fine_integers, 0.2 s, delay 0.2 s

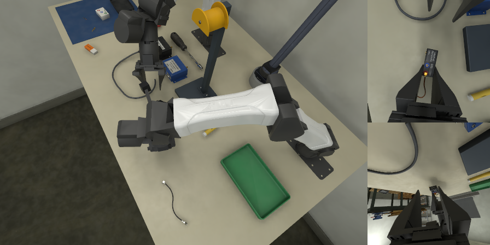R 415 -142 72, 29 56 -77, -88 48 1, 44. L 455 -37 48, -15 -41 -90, -95 32 1, 25. Camera 548 231 589, -27 -35 -90, -86 52 5
41540,-14242,7190,-12822,21672,4752,4400,45481,-3712,4825,16045,-22289,3521,2459

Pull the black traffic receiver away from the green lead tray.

41861,-13256,6926,-13407,20688,4904,4400,45531,-4289,1453,15874,-22348,3208,1459
